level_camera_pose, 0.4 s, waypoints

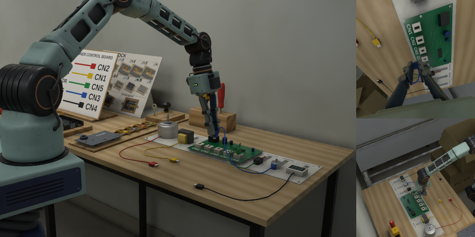R 120 390 1297, 20 97 -15, 66 -2 75, 15. Base. Camera 496, 0 27 96, 100 -1 0
R530597574520597485566498575015 B500500500

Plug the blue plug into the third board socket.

R532605582543584465564499577000
